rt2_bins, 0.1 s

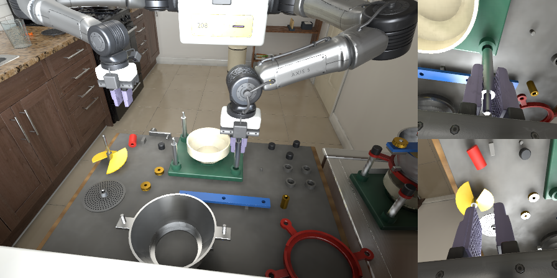R 390 -258 198, 0 0 -100, 0 100 0, 19. L 475 80 131, 0 0 -100, 0 100 0, 15. Base. Camera 1001 64 549, -79 -9 -61, -12 99 0

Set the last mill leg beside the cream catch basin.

0 128 128 128 128 128 128 204 128 128 127 128 128 128 255 128 128 128
